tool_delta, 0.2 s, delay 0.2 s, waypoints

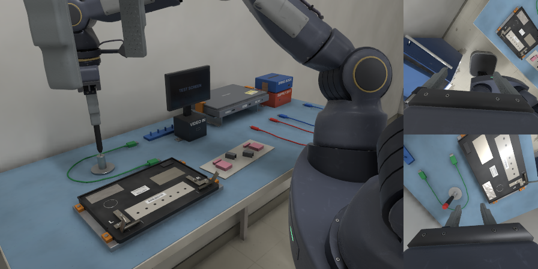R -255 251 692, 0 100 0, 31 0 -95, 45. L -81 44 269, 0 100 0, 21 0 98, 110. Base. Camera 435, -1 40 92, 100 2 0

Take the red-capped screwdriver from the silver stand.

R496429500500500451500 L500500500500500500500 B500500500
